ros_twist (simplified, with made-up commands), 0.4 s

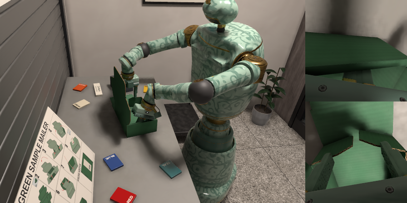R 520 -151 82, 0 0 -100, -100 -3 0, 75. L 549 66 31, 42 3 -91, 91 -3 42, 0. Base. Camera 888 952 790, -36 -76 -53, -92 40 5

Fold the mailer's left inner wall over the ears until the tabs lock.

right_twist: {linear: {x: -0.001, y: 0.001, z: 0.002}, angular: {x: 0.00, y: 0.00, z: 0.00}}
right_gripper: {position: 0.075}
left_twist: {linear: {x: -0.001, y: -0.001, z: -0.021}, angular: {x: 0.00, y: 0.00, z: 0.00}}
left_gripper: {position: 0.000}
cmd_vel: {linear: {x: 0.000, y: 0.000}, angular: {z: 0.000}}
